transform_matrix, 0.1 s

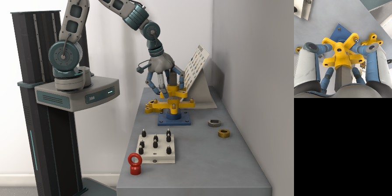R 429 187 152, 9 31 -95, -42 88 24, 93, tips 0 -55 157, 50 0 157, 0 57 157, -57 0 157. Base. Camera 1111 -842 482, -59 76 -29, 80 60 -4
matrix: -0.904 -0.418 0.091 0.429 -0.374 0.876 0.306 0.187 -0.208 0.243 -0.948 0.152; gripper: 0.093; thumb: 0.000 -0.055 0.157; index: 0.050 0.000 0.157; middle: 0.000 0.057 0.157; ring: -0.057 0.000 0.157
base: 0.000 0.000 0.000

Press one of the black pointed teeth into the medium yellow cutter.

matrix: -0.904 -0.417 0.091 0.428 -0.373 0.876 0.306 0.185 -0.207 0.243 -0.948 0.157; gripper: 0.087; thumb: 0.000 -0.053 0.157; index: 0.053 0.000 0.157; middle: 0.000 0.053 0.157; ring: -0.052 0.000 0.158
